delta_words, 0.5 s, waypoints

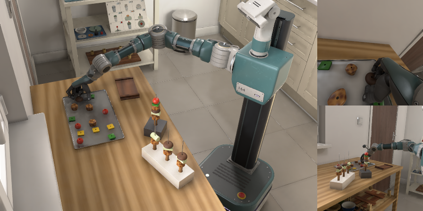R -367 1057 1327, -7 94 -34, -98 -1 19, 28, tips 16 17 106, 16 77 108, 6 44 74, -9 40 66, -21 39 59. Base. Camera 1820, 1 63 78, 100 -2 0

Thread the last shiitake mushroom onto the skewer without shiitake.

R right 2 close 10t501505500i501491500m500500500r500500500l500499499
